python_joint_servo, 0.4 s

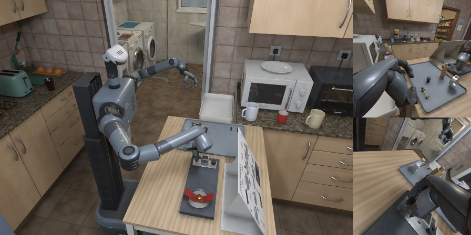R joints 55 69 -50 99 117 -75 -64, 539 -196 67, 0 1 -100, -17 99 1, 19, tips 16 28 123, 25 63 125, 6 65 124, -14 43 57. L joints -17 69 37 124 112 -65 20, 464 324 222, -1 -66 -75, -98 17 -13, 12, tips 17 -26 108, 26 -66 109, 6 -44 74, -13 -40 66. Torso joints 659. Base. Camera 551 -1178 1005, -10 82 -56, 99 12 0
right.servo_j([0.955, 1.203, -0.866, 1.734, 2.044, -1.309, -1.113])
right.gripper.move(0.019)
right.move_thumb(0.016, 0.028, 0.123)
right.move_index(0.025, 0.063, 0.125)
right.move_middle(0.006, 0.065, 0.124)
right.move_ring(-0.014, 0.043, 0.057)
left.servo_j([-0.301, 1.211, 0.653, 2.163, 1.947, -1.126, 0.353])
left.gripper.move(0.012)
left.move_thumb(0.017, -0.026, 0.108)
left.move_index(0.026, -0.066, 0.109)
left.move_middle(0.006, -0.044, 0.074)
left.move_ring(-0.013, -0.040, 0.066)
torso.move(0.659)
base.move(0.000, 0.000, 0.000)

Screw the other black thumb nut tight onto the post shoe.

right.servo_j([0.943, 1.193, -0.873, 1.727, 2.032, -1.298, -1.122])
right.gripper.move(0.004)
right.move_thumb(0.018, 0.042, 0.120)
right.move_index(0.024, 0.056, 0.123)
right.move_middle(0.006, 0.057, 0.121)
right.move_ring(-0.013, 0.042, 0.057)
left.move_index(0.025, -0.066, 0.109)
left.move_middle(0.006, -0.044, 0.075)
